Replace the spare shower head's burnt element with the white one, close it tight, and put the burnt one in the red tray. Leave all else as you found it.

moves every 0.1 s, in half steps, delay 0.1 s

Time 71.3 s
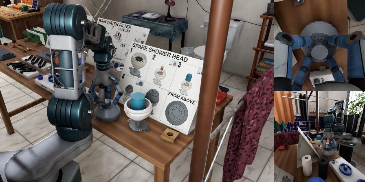C531 R464650483500600500401500516047t500468657i535500657m500534657r466500657e451547423

Rt500505500i489500500m500489500r511500500
Rt500499500i496500500m500501500r501500500
Rt500506498i494500498m500492497r508500497
R500498500t500519491i477500488m500475487r525500487
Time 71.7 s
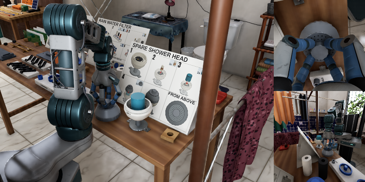C531 R464650483500600500401500516037t500474658i527500658m500529658r472500658e451547423

R500484500500496500500t500528484i463500476m500460475r539500475
R500464500502488501500t500530482i459500472m500456471r543500471
R500440500502472501500
R500420500500456500500t500526486i463500476m500460475r539500475
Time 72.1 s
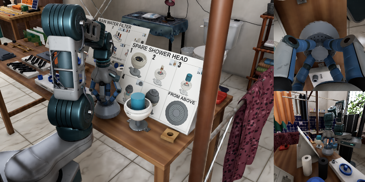C531 R464643483500600500400500506033t500476656i525500657m500528657r474500657e450546419

R500402500500446500500t500528483i460500472m500457471r542500471
R501394498500444500500
R509392495500444500500
R520398488498444499500t500528484
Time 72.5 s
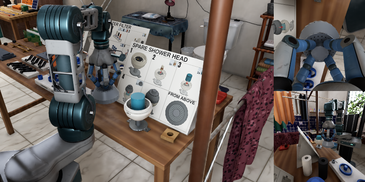C531 R465621483500600501406500467033t500476656i525500657m500528657r474500657e450546412

R547422472497444500500
R573450457499446502500
R590476445500446500500
R589490444500448500500
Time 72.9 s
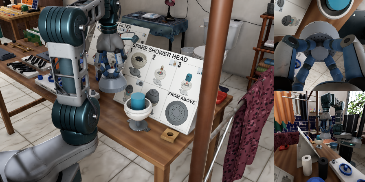C531 R479609474500600501427500432033t500476656i525500657m500528657r474500657e455546406

R565498460500462500500
R541502477500476500500
R524504487498484499500
R523502485498486499500e516502490
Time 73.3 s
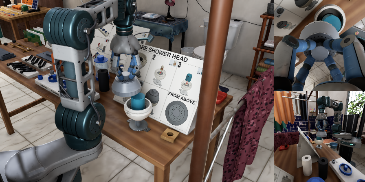C531 R488610468500600500442500418033t500476656i525500657m500528657r474500657e458546403

R524502487500486500500e534502481
R528502485500488500500e549506476
R527502483500488500500e554512473
R522504487500486500500e550526474
